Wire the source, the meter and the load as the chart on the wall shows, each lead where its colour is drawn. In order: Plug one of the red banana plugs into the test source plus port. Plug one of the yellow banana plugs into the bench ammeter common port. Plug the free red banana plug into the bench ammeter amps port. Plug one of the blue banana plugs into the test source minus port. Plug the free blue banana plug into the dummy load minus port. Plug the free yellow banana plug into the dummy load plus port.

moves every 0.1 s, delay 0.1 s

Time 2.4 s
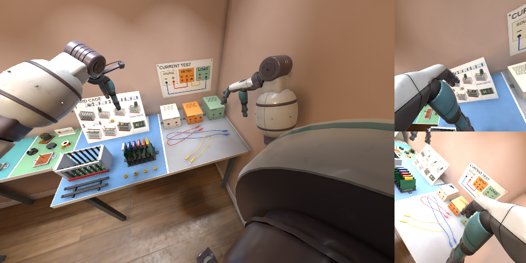C546 R548599393501600500437501578119t521486652i530630654m506630655e588638317 L393591395500600500563500422119t521513652i530370654m506370654e373564268 E461545

hold
B501503500
B504510500
B507518500
B510524500
B511527500
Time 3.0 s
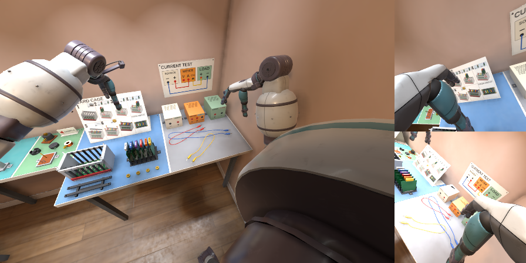C546 R547599393500600500437500578119t521486652i530630654m506630655e588638317 L393591395499600500563500422119t521513652i530370654m506370654e373564268 E461545

B510526500
B508521500
B505513500
hold
hold
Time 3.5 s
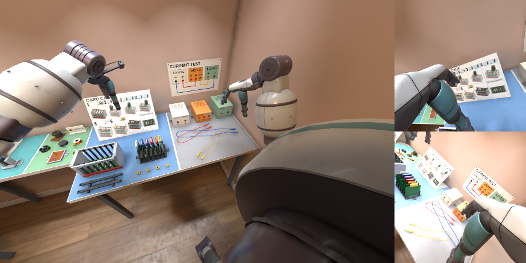C546 R548599393501600500437501578119t521486652i530630654m506630655e590638318 L393591395500600500563500423119t521513652i530370654m506370654e374564268 E461545

hold
hold
hold
hold
hold
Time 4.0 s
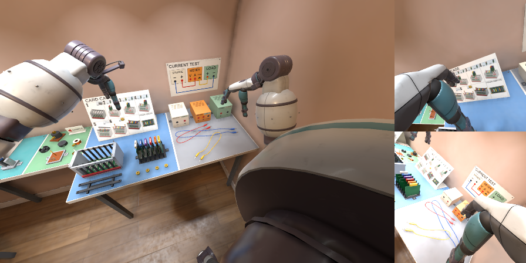C546 R548599393501600500437501578119t521486652i530630654m506630655e588638317 L393591395500600500563500422119t521513652i530370654m506370654e373564268 E461545

hold
hold
E505500
E524502
E554504
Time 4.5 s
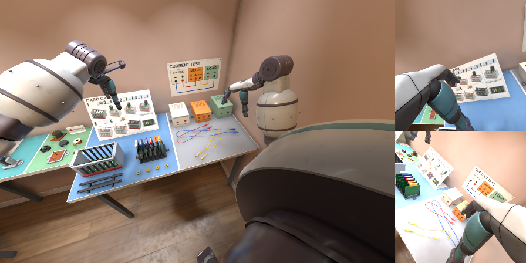C546 R549599392501600500438501578119t521486652i530630654m506630655e589638316 L395591396500600500562500422119t521513652i530370654m506370654e373564269 E462545

E588506
E617507
E634508
E638509
E628509
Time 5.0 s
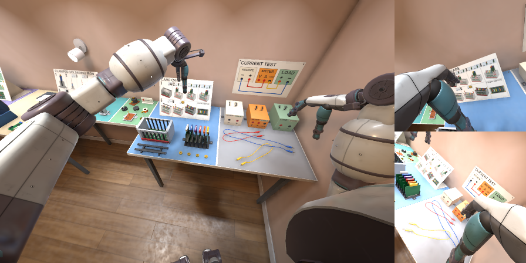C548 R625598345501600500486501599119t521486652i530630654m506630655e621637259 L494590427500600500514500401119t521513652i530370654m506370654e411563329 E492547

E604507
E569505
hold
hold
hold
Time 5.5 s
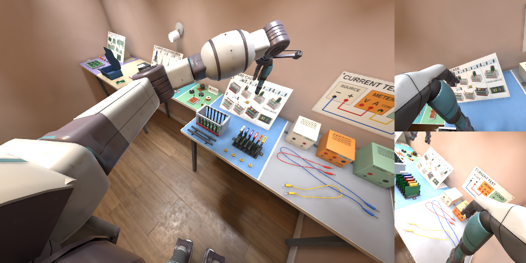C550 R663598280501600499531501595119t521486652i530630654m506630655e622637204 L580590411500600500469500405119t521513652i530370654m506370654e463562358 E518549

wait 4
Li499500500m500502500
Li497500500m500524498
Li494500500m500554482
Li493500499m502566454
Lm503548449
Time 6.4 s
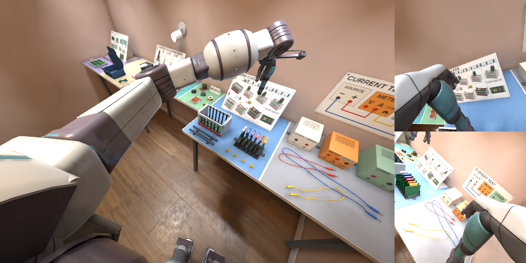C550 R663598278501600499532501595119t521486652i530630654m506630655e621637203 L582590410500600500469500405109t521514652i527370653m506398651e464562359 E519549

Lm502521463
hold
Lm500502492
Li499501500m500500494
R502497509504500498500e501499494 L499506503502503499500t500497501i499504500
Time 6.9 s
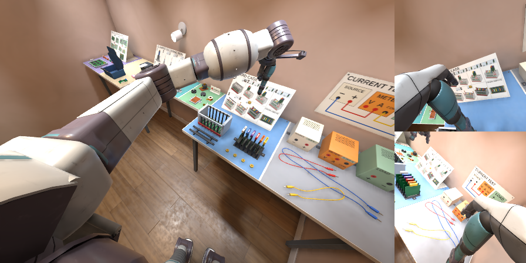C550 R663598278501600499532501595119t521486652i530630654m506630655e621637203 L582590410500600500469500405083t521514652i522375654m508446598e464562359 E519549

R505492523510501495500e503497484 L499514508506507499500t500493501i500507500
R497503528509501495500e502495469 L498525513511511498500t500490501i500507499
R483525525503500498500e497497459 L498531516515516497500t500489501i500507499
R471543514496500502500e489504466 L498535513519520497500t500490500i500507499
R465551503491499505500 L498533509523523498500t500490500i500508500
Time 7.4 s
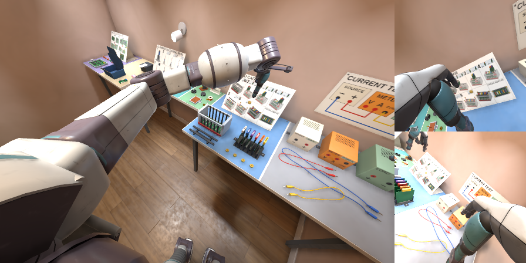C550 R661601289506600508532491594119t521486652i530630654m506630654e622635192 L582599416503599515454515413067t522503653i521386655m508446593e456568358 E519549

R463552497489499506500e489501470 L499529503524525499500t500489500i500510496
R462551493489499507500e492496467 L500524497524525500500t500491498i501510490
R462550489489499507500 L500520489525525501500t500490493i502510486
R460550487490499507500 L501518482525525501500t502490486i503509485
R459547487491499507500 L501513478524525501500t502489482i502509490
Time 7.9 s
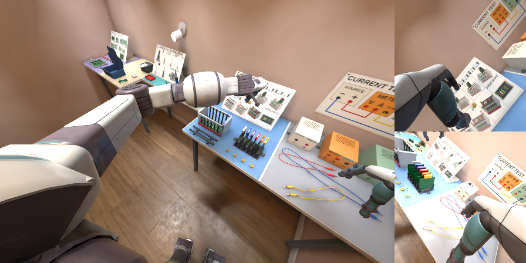C550 R641629286495599488531513594119t521486652i530630654m506630654e616636177 L582613417518584551423544454043t522487651i523403645m508446593e439579355 E519549

R458546486491499507500 L501512474524525502500i502509496
R457544484492499508500 L501509469524525502500t500493493i501510499
R456543483493500508500 L501509464524525502500t500492498i501505500
R454541483494500508500e465510481 L500508461524525502500t500490500i500505500
R453540483495500508500e462510480 L499508458524525503500i500503500
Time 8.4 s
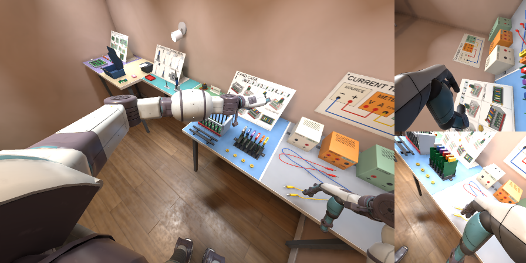C550 R618654277482595473527531591119t521486652i530630654m506630654e601641167 L584618403543557570413547515021t524473633i526417635m508446593e426587350 E519549

R452537483497501509500e459508478 L497507455524525503500t500498500
R451536483498501510500 L494510454523525503500t500499500
R449533484500502510500 L493508452523526502500t500498500
R448532485502504511500 L491509451523526503500t500498500
R449529487503505511500 L487512451522526503500t501498498i501504498m500500499
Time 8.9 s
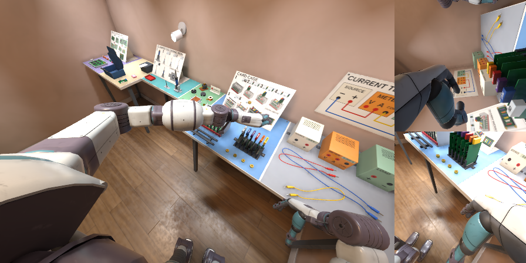C550 R590674267466589468522540589119t521486652i530630654m506630654e579645154 L583620378572529563431523569013t524466634i526420635m508446593e416592345 E519549

R452524489504506510500 L484512453522527503500t500499500i500501500m500500501
R461519492504506509500e460492478 L481515454522527504500t500498499i500502499m501500500e489492499
R471513496504505507500e481489479 L478516456522527504500t500499501i500498501m500500501
R483508498503504504500e495490484 L475517460521527505500
R494504498502502502500e499494491 L472519463521528506500
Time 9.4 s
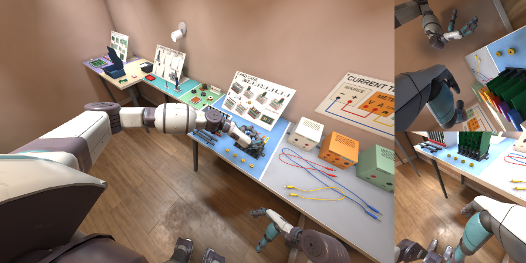C550 R566686263449583478524538589119t521486652i530630654m506630654e558642143 L575627351594514530472484595009t524463633i526422635m509446593e409589344 E519549

L468520468521528506500
R500499501 L465518474521528507500
L461519480520527508500
R500500500 L458519486520527509500
L456518494520527510500e499468508
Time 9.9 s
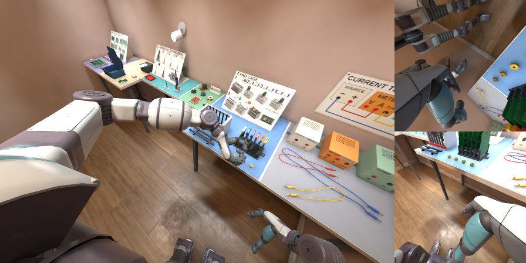C550 R564687262447582480525537590119t521486652i530630654m506630654e557640140 L557638332597521488522448583010t524463634i526420635m508446593e404578347 E519549

L454515502520527511500
L452511511521526513500
L450510519521525515500
L450503528520524515500
L451497534520523516500e503463507
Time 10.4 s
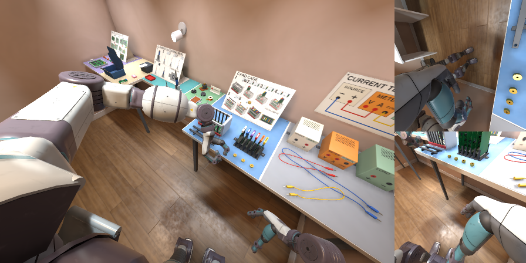C550 R564687263447582480524537589119t521486652i530630654m506630654e557640140 L531647334576550459564433538010t524463634i526420635m508446593e402563350 E519549

L453491538520520517500e503461506
L457486541519517516500e503463504
L460481543518515516500
L463476544517513516500
L466471544516511516500
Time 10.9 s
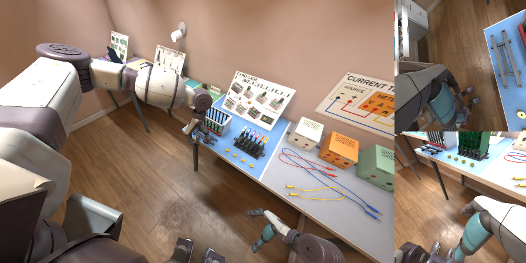C550 R564687263447582480525537589119t521486652i530630654m506630654e557640140 L504643354543581460586450491010t524463634i526420635m508446593e402544352 E519549

L468468543516509515500
L472466540515507514500e502469499
L476467535514506512500
L481471529511505510500
L486477521508503508500
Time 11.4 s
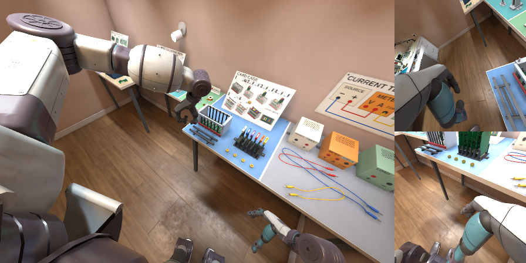C550 R564687263447582480524537589119t521486652i530630654m506630654e557640140 L486628376515597480592478467010t524463634i526420635m508446593e401529351 E519549

L492486513506501505500
L497494505
hold
hold
hold
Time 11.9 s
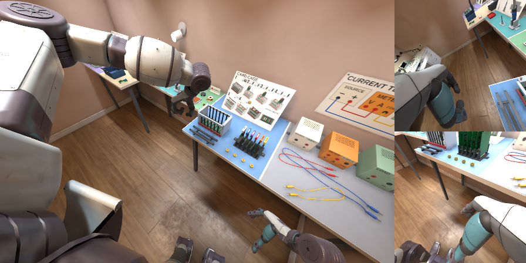C550 R564687263447582480524537589119t521486652i530630654m506630654e557640140 L482621382508599488592488463010t524463634i526420635m508446593e401525350 E519549

B500500498
B502500491
B504500482
B505501473
L501501502 B506501465
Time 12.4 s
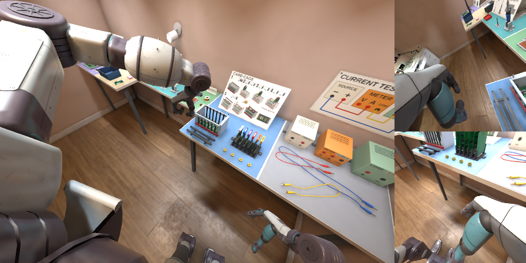C550 R564687263447582480525537590119t521486652i530630654m506630654e558640141 L482621382508599488592488463010t524463634i526420635m508446593e400525350 E519549

B508501457
B510501449
B511501442
B512501436
B513500431
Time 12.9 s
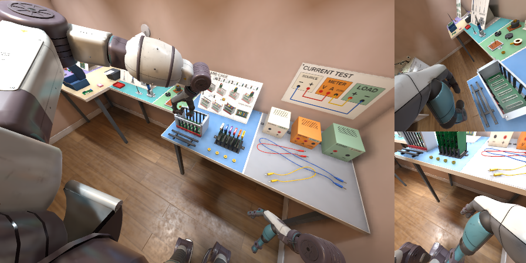C550 R564687263447582480525537589119t521486652i530630654m506630654e559640141 L482621383508599488592488463010t524463634i526420635m508446593e398525348 E519549

B514500427
B515501424
B515501421
B515501419
B516501418
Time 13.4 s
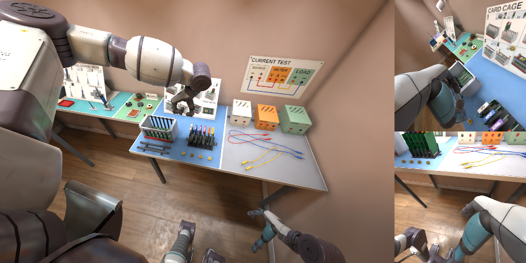C550 R564687263447582480525537589119t521486652i530630654m506630654e559640141 L482621382508599487592488463010t524463634i526420635m508446593e397525347 E519549

B516501418
B515501420
B514501422
B514500425
B514500430
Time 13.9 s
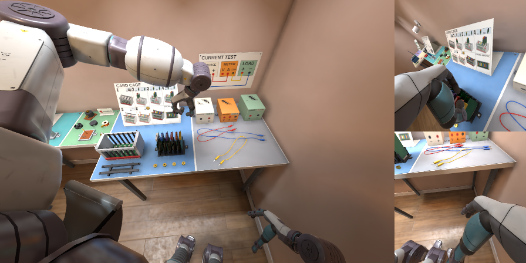C550 R564687262447582480525537589119t521486652i530630654m506630654e559640141 L482621382507599487592488463010t524463634i526420635m508446593e397525347 E519549

B513501435
B511501441
B510501447
B508501455
B507501462
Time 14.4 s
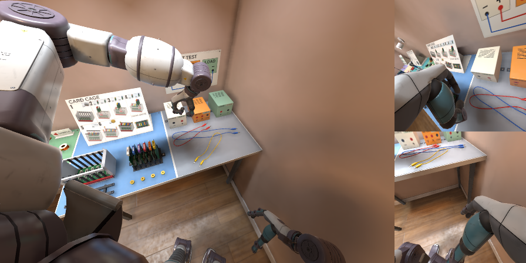C550 R564687262447582480525537589119t521486652i530630654m506630654e558640140 L482621382507599487592488463010t524463634i526420635m508446593e399525348 E518549

B505500471
B504500479
B502500488
hold
hold
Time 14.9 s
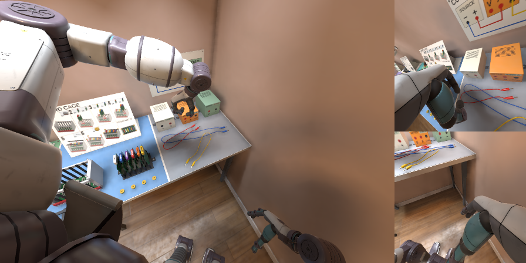C550 R564687262447582480525537589119t521486652i530630654m506630654e557640140 L482621382507599487592488463010t524463634i526420635m508446593e401525350 E518549

L502504505503503500500 B500500500
L506511511505507500500
L510523517506509500500
L511533522507510500500
L511542524508511499500
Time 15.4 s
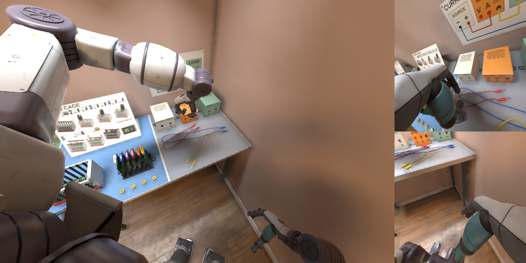C550 R564687263447582480525537589119t521486652i530630654m506630654e557640140 L485628389506600494588492453010t524463634i526420635m508446593e404527352 E519549

L512547525508511498500
L511549524508510498500e517522507
L511550523509510498500
L510546520508509498500
L507543515507508498500
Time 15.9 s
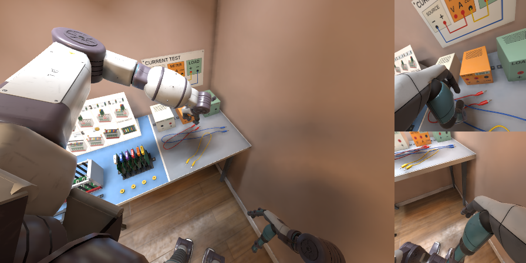C550 R564687263447582480525537589119t521486652i530630654m506630654e557640140 L491654402508600506577497436010t524463634i526420635m508446593e413539356 E519549

L504534510505506498500
L502525505503503498500
L501513502502501499500
hold
hold
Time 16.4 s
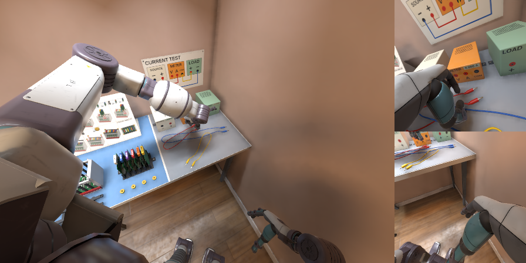C550 R564687263447582480525537589119t521486652i530630654m506630654e557640140 L493667406510599510572500431010t524463634i526420635m508446593e417549357 E519549

hold
hold
hold
L507506501496497495500i500501500
L515511502491494489500t500497499i500503499m500500498
L518513503489494487500t500499500i500501500m501500500
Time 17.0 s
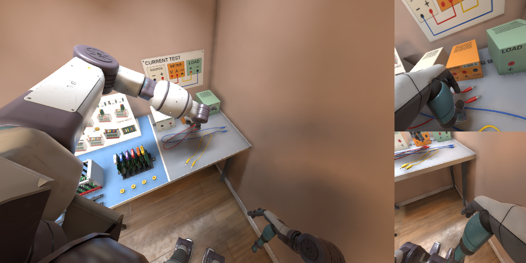C550 R564687263447582480525537589119t521486652i530630654m506630654e557640140 L495669406515599507574493433010t524463634i526420635m508446593e417550357 E519549

L517512504489494487500t500499499i500501499
L510512503490496488500t500497499i500503499m500500498e494508498
L501510502492499490500t500501500i500501500m499500500
L495506503496500494500t500499500i500502500m500500499
L493504505500500498500t500501501i500499501m500500502
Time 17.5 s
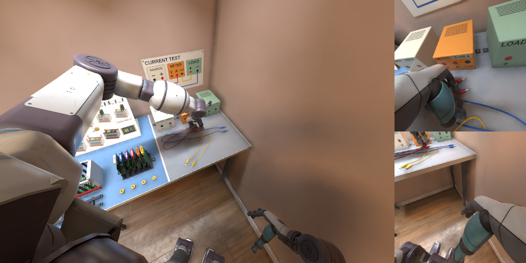C550 R564687262447582480524537589119t521486652i530630654m506630654e557640140 L501675407535593491574467442006t524461633i526423635m508446592e414555356 E519549

L493507505505500507500m500500501
L495511504511500514500
L498511503514500518500
L498511502514500518500
L499511502509500512500i499498501
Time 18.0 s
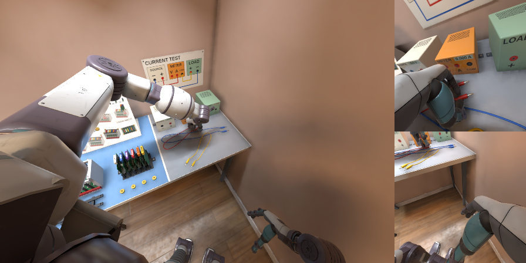C550 R564687263447582480524537589119t521486652i530630654m506630654e557640140 L497679410516598506579491439006t524461634i527424635m508446593e421557358 E519549

L499510501i499497501
L498508501
Li499496502
hold
Li499495503
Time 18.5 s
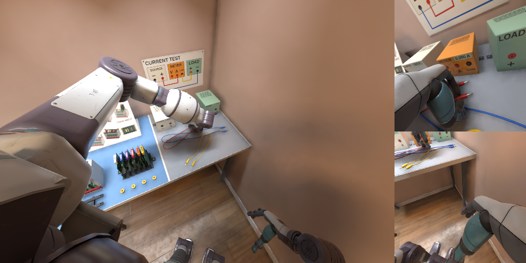C550 R564687263447582480524537589119t521486652i530630654m506630654e557640141 L497680411509599513579501439006t524461633i527425634m508446593e429559359 E519549

Lt499498500i499498502
L498505502t500495500i500503501
L498503502
Lt499500500i501504501
Li501505500
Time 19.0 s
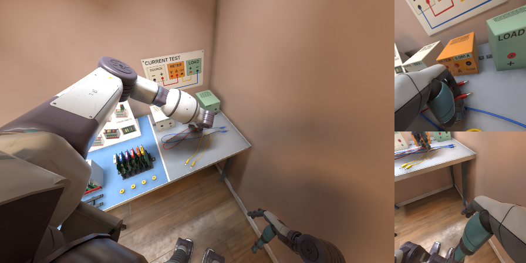C550 R564687262447582480524537589119t521486652i530630654m506630654e557640140 L497680410509599512579500439003t524460634i527427635m508446593e428558359 E519549

Li501505500
Lt500499500i500505500
Li500505500
Lt500497499i500501499
Lt501494498i501502498m500500498
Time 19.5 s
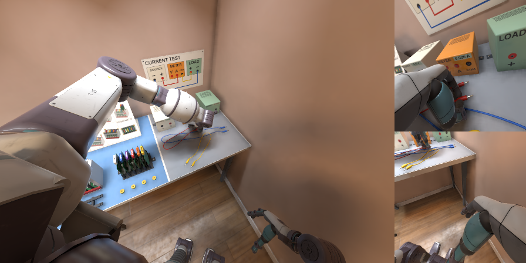C550 R564687263447582480524537590119t521486652i530630654m506630654e557640140 L497680410510599511579500439002t524462634i528434636m508446593e428558359 E519549

Lt501491497i501504497m500501496
L499499500t501490497i501506497
L499494500m500500496
L499486500m500500496
L499479498m500500496
